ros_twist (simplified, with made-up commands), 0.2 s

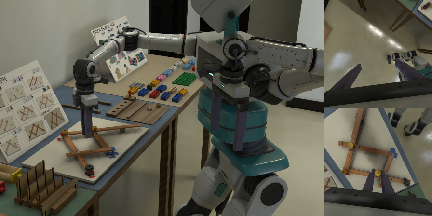R 552 -171 99, -1 0 -100, -17 99 0, 22. L 282 403 321, 0 0 -100, 0 -100 0, 128. Base. Camera 924 1537 942, -34 -86 -39, -94 35 4

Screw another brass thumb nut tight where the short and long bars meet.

right_twist: {linear: {x: 0.125, y: 0.125, z: -0.025}, angular: {x: 0.00, y: 0.00, z: 0.38}}
right_gripper: {position: 0.000}
left_twist: {linear: {x: 0.000, y: 0.000, z: 0.000}, angular: {x: 0.00, y: 0.00, z: 0.00}}
left_gripper: {position: 0.128}
cmd_vel: {linear: {x: 0.000, y: 0.000}, angular: {z: 0.00}}
